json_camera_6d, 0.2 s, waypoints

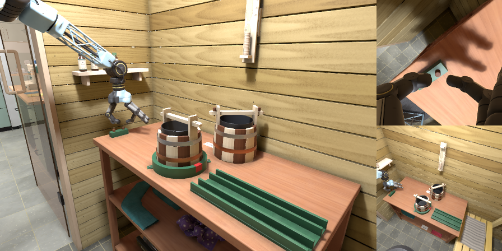R -339 -12 1173, 3 95 32, 100 -5 3, 26, tips 0 -26 158, 30 123 159, 0 24 160, -30 125 157. Camera 1191, 0 -95 -31
{"arm": {"position": [-0.339, -0.012, 1.173], "rotation": [-0.046, -0.314, 0.948, 0.998, -0.047, 0.032], "gripper": 0.026, "thumb": [0.000, -0.026, 0.158], "index": [0.030, 0.123, 0.159], "middle": [0.000, 0.024, 0.160], "ring": [-0.030, 0.125, 0.157]}}

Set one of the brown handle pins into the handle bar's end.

{"arm": {"position": [-0.339, -0.010, 1.174], "rotation": [-0.047, -0.316, 0.948, 0.998, -0.047, 0.034], "gripper": 0.026, "thumb": [0.000, -0.025, 0.158], "index": [0.030, 0.125, 0.156], "middle": [0.000, 0.023, 0.160], "ring": [-0.030, 0.125, 0.157]}}
